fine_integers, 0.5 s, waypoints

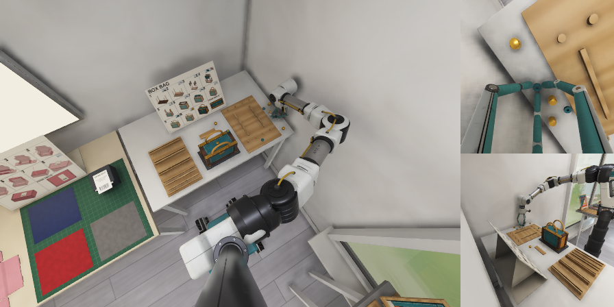R 485 -648 7, 4 -4 -100, 87 50 1, 22, tips 0 -18 199, 15 9 200, -15 9 199. Base. Camera 29 -40 1131, 31 -18 -93, -50 -87 0
48482,-64773,658,15507,26759,-207,2204,0,-1756,19934,1467,910,19958,-1484,915,19943,0,0,0

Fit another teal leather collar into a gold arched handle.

48475,-64775,621,15504,26758,-216,0,0,-1168,19844,922,561,19867,-926,554,19855,-16,7,0
